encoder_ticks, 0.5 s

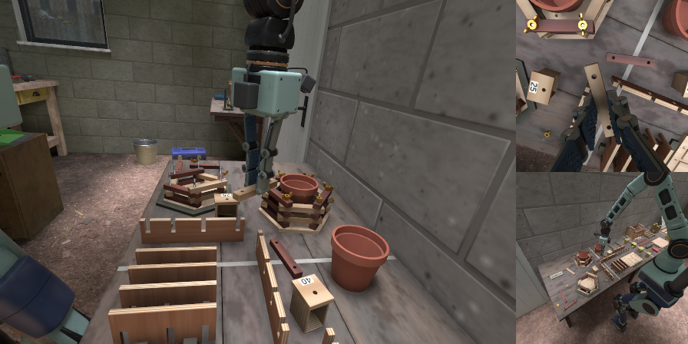R joints -20 38 1 113 -1 29 -17, 452 155 149, 1 0 -100, 61 -79 0, 16. Torso joints 365. Base. Camera 379 -252 334, 16 91 -38, 99 -14 8
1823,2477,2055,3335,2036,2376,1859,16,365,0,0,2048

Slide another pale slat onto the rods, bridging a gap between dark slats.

1692,2454,2108,3391,1972,2349,1842,9,365,0,0,2048
